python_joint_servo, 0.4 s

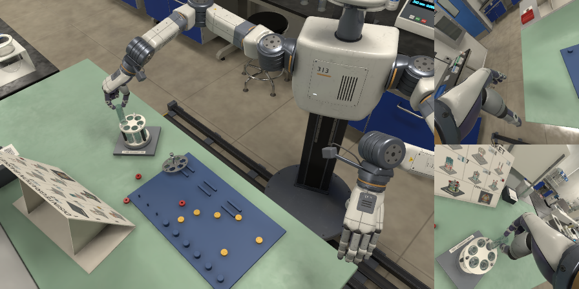R joints 72 116 -72 104 67 -59 48, 344 -704 190, 5 -8 -100, 64 -77 9, 9, tips 14 31 124, 16 65 125, 7 45 63, -10 43 56, -22 42 51. L joints 80 30 -60 100 52 -98 56, 608 112 230, 0 0 -100, -100 0 0, 96, tips 15 12 123, 21 -106 124, 4 -106 125, -13 -107 122, -28 -104 102. Torso joints 625. Base. Camera 1084 14 1008, -61 -28 -74, -37 93 -6
right.servo_j([1.260, 2.025, -1.255, 1.817, 1.175, -1.036, 0.835])
right.gripper.move(0.009)
right.move_thumb(0.014, 0.031, 0.124)
right.move_index(0.016, 0.065, 0.125)
right.move_middle(0.007, 0.045, 0.063)
right.move_ring(-0.010, 0.043, 0.056)
right.move_little(-0.022, 0.042, 0.051)
left.servo_j([1.400, 0.529, -1.039, 1.742, 0.902, -1.709, 0.975])
left.gripper.move(0.096)
left.move_thumb(0.015, 0.012, 0.123)
left.move_index(0.021, -0.106, 0.124)
left.move_middle(0.004, -0.106, 0.125)
left.move_ring(-0.013, -0.107, 0.122)
left.move_little(-0.028, -0.104, 0.102)
torso.move(0.625)
base.move(0.000, 0.000, 0.000)

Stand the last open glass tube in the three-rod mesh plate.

right.servo_j([1.251, 2.018, -1.274, 1.818, 1.153, -1.025, 0.861])
right.gripper.move(0.000)
right.move_thumb(0.015, 0.042, 0.120)
right.move_index(0.017, 0.053, 0.122)
left.servo_j([1.401, 0.527, -1.040, 1.740, 0.901, -1.709, 0.975])
